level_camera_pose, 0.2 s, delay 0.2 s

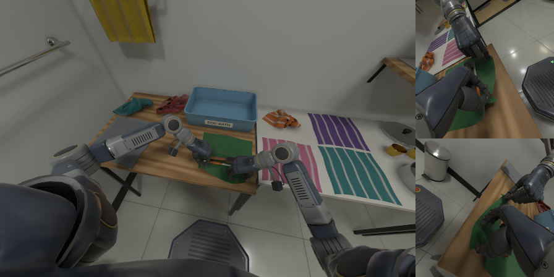R 135 587 242, -1 100 1, -99 -1 13, 42, tips 15 18 124, 24 75 126, 6 75 125, -10 41 66, -21 40 60. L -24 567 296, -1 99 -15, -100 0 9, 0, tips 15 -44 122, 17 -53 124, 7 -45 63, -10 -43 56, -22 -42 51. Base. Head 10 52. Camera 618, 0 79 62, 100 0 0
R534647310499600501401499513042t500500500i500500500m500500500r500500500l500500500 L494642324499599485400500509000t500500500i500500500m500500500r500500500l500500500 B500500500 E500500

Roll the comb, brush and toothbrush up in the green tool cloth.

R534650310499600501401499513042t500500501 Lt504472484i506528483l501501500 E501499
